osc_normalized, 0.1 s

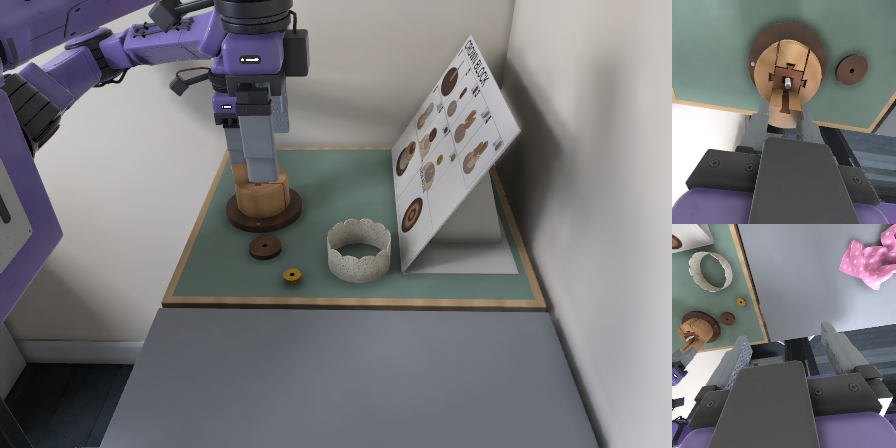R 489 16 343, 0 0 -100, 0 -100 0, 94. L 367 388 134, 0 0 -100, -2 -100 0, 39. Base. Camera 582 -494 614, -4 80 -59, 100 3 -3

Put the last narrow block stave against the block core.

[0.000, 0.000, 0.000, 0.000, 0.000, 0.000, -1.00, -0.002, 0.000, -0.062, 0.000, 0.000, 0.000, 0.41, 0.000, 0.000, 0.000]
